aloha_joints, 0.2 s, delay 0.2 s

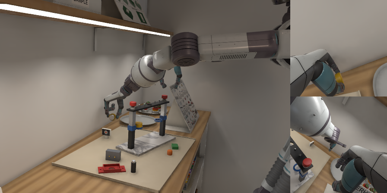R joints 91 40 -81 123 46 -90 81, 619 -43 1100, 0 0 -100, 100 -1 0, 43, tips 21 26 153, 34 90 155, 9 90 154. L joints 99 17 -117 63 56 -40 83, 929 36 904, 7 -12 -99, -99 -12 -6, 18, tips 21 -31 153, 23 -84 155, 9 -56 78. Torso joints 544. Base. Camera 303 1468 1327, 28 -94 -19, -95 -30 5
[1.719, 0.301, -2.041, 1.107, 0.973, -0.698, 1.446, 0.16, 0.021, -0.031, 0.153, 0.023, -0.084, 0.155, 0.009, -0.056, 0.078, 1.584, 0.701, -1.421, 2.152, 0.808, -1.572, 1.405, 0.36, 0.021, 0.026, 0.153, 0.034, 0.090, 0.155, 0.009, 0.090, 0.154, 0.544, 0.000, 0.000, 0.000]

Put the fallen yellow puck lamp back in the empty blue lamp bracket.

[1.779, 0.482, -2.069, 1.234, 1.080, -0.567, 1.208, 0.02, 0.023, -0.043, 0.151, 0.024, -0.073, 0.152, 0.009, -0.056, 0.078, 1.581, 0.702, -1.423, 2.150, 0.807, -1.569, 1.404, 0.37, 0.021, 0.026, 0.153, 0.034, 0.090, 0.155, 0.009, 0.090, 0.154, 0.545, 0.000, 0.000, 0.000]
